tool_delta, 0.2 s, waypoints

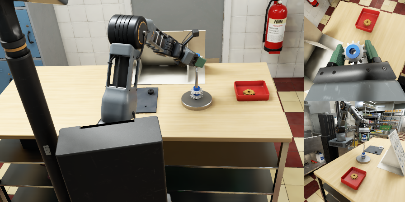R 136 693 1264, 73 57 37, 45 0 -89, 55. Base. Camera 1747, -5 57 82, 100 8 0

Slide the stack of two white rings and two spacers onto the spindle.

R488500507500500500491 B500500500
